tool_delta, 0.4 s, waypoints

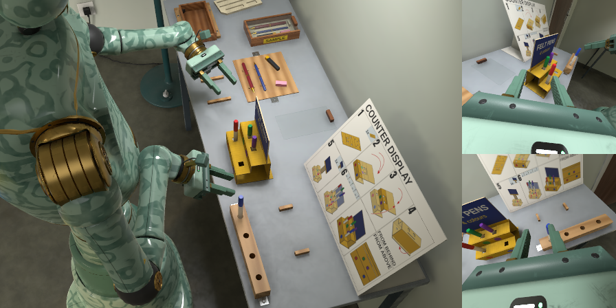R -5 1092 658, 82 57 5, 6 0 -100, 36. L -17 1100 1005, 63 25 -73, -76 1 -65, 50. Base. Camera 1268, 0 82 57, 100 0 0

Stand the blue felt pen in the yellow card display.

R500524501494501504500 L500500500
